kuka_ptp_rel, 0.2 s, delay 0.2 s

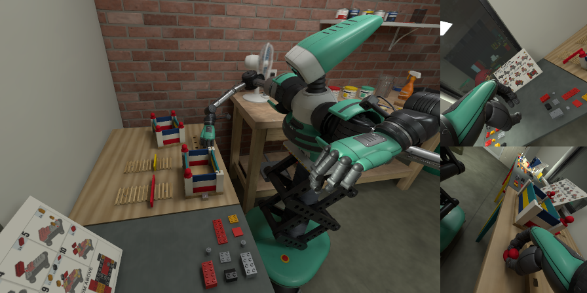R joints 106 79 -117 111 121 -44 -64, 437 -250 779, 2 4 -100, 26 96 5, 14, tips 16 33 125, 24 61 126, 6 63 126, -10 40 64, -21 39 58. L joints 109 127 -58 132 106 -70 8, 335 435 1110, 26 1 -97, -97 1 -26, 17, tips 15 -31 124, 24 -62 126, 6 -63 126, -10 -40 66, -21 -39 60. Torso joints 186. Base. Camera 619 693 1385, -21 -83 -52, -97 22 3

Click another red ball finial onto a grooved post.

R: PTP_REL {A1 1.99, A2 1.66, A3 1.96, A4 1.72, A5 -0.88, A6 -3.24, A7 2.75}
R: GRIP(0.3)
R: SET_ring({ring_x 0.0, ring_y 0.0, ring_z -0.9})
R: SET_little({little_x -0.5, little_y 0.0, little_z -1.5})
L: PTP_REL {A1 0.04, A2 0.06, A3 -0.01, A4 0.01, A5 0.04, A6 0.00, A7 -0.05}
L: GRIP(16.9)
